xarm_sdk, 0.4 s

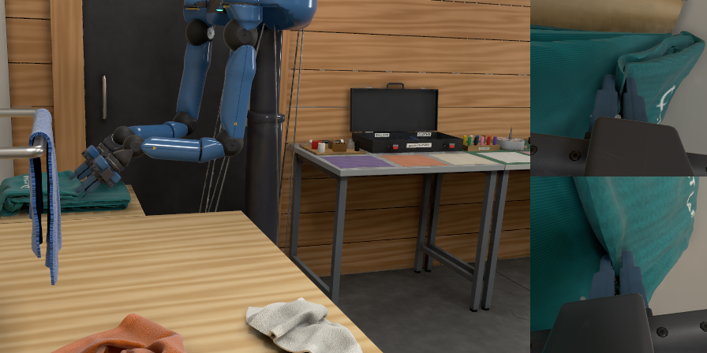R 596 -8 860, 77 1 -63, 63 0 77, 9. L 596 172 859, 77 1 -63, 63 0 77, 9. Base. Camera 844 2135 1384, -40 -88 -23, -91 41 4
right.set_servo_cartesian([596.3, -8.1, 859.7, 129.3, -0.4, 90.4])
right.set_gripper_position(78)
left.set_servo_cartesian([596.2, 171.5, 858.9, 129.4, -0.2, 90.4])
left.set_gripper_position(80)
base.move(0.0, 0.0, 0.0)

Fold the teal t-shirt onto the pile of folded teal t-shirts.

right.set_servo_cartesian([593.2, -8.2, 860.1, 129.6, -0.3, 90.5])
right.set_gripper_position(39)
left.set_servo_cartesian([593.0, 172.5, 859.3, 129.4, -0.2, 90.4])
left.set_gripper_position(59)
